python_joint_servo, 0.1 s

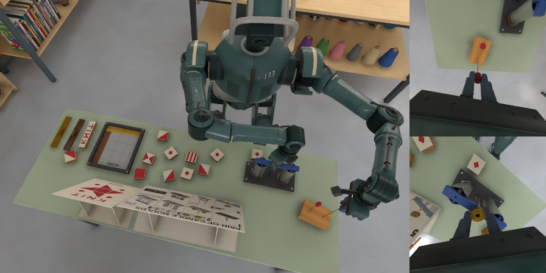R joints 99 -8 -91 82 -81 89 -131, 371 134 952, 0 0 -100, -66 76 0, 31. L joints 93 49 -77 76 89 -105 100, 534 335 1001, 1 -1 -100, -95 30 -1, 15. Torso joints 340. Base. Camera 774 -107 1890, -46 -5 -88, -9 100 -1
right.servo_j([1.729, -0.140, -1.590, 1.429, -1.409, 1.555, -2.290])
right.gripper.move(0.031)
left.servo_j([1.622, 0.861, -1.344, 1.335, 1.548, -1.827, 1.740])
left.gripper.move(0.015)
torso.move(0.340)
base.move(0.000, 0.000, 0.000)

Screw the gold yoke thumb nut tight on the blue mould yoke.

right.servo_j([1.732, -0.140, -1.594, 1.429, -1.404, 1.551, -2.186])
right.gripper.move(0.000)
left.gripper.move(0.000)
